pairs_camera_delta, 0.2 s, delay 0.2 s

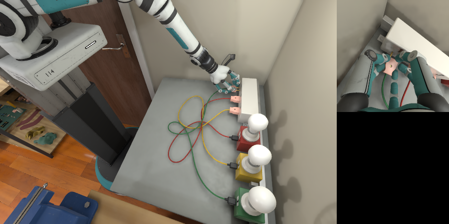R 340 -136 793, 78 51 35, -46 86 -23, 31, tips 0 -23 145, 21 -7 144, 12 17 144, -11 24 146, -24 -13 146. Camera 633, -15 -61 -78

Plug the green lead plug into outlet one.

position x=+5 y=+0 z=-2 rotation rx=+0.0 ry=+0.0 rz=+0.0 grip=-4 thumb thumb_x=+0 thumb_y=+0 thumb_z=+0 index index_x=+0 index_y=+0 index_z=+0 middle middle_x=+0 middle_y=+0 middle_z=+0 ring ring_x=-1 ring_y=-7 ring_z=-2 little little_x=+3 little_y=+6 little_z=-2
